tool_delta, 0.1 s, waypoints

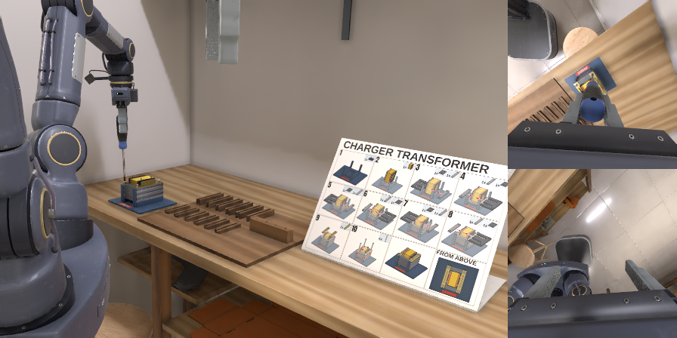R -40 12 615, 0 100 0, 20 0 -98, 110. L -378 254 1457, 1 100 1, -16 -1 99, 31. Base. Camera 493, 1 25 97, 100 -3 0

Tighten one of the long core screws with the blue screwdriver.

R500500500 L500500503500500512491 B500500500
